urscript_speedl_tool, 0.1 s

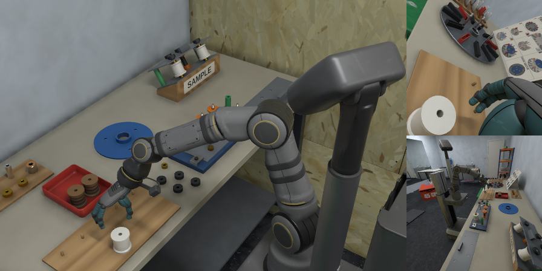R -243 930 866, -1 100 0, -93 -1 -36, 57, tips 13 4 105, 20 75 106, 5 74 106. Base. Camera 1012, -1 61 79, 100 2 0

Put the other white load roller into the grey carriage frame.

speedl(in_tool([0.005, 0.003, 0.005, 0.00, 0.00, 0.00]), a=5)
rq_move(72)
set_thumb([0.000, 0.000, 0.000])
set_index([0.000, 0.000, 0.000])
set_middle([0.000, 0.000, 0.000])
set_base([0.000, 0.000, 0.00])
